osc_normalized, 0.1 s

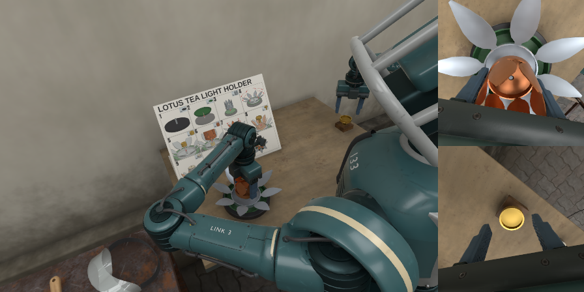R 375 -479 943, 1 1 -100, -86 -51 -1, 65. L 404 78 928, 0 2 -100, -99 14 1, 70. Base. Camera -4 452 1571, 62 -45 -64, -66 -75 -11

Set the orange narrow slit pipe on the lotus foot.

[0.000, 0.000, 0.000, 0.000, 0.000, 0.000, -0.19, -0.001, -0.001, -0.021, 0.000, 0.000, 0.000, -0.09, 0.000, 0.000, 0.000]
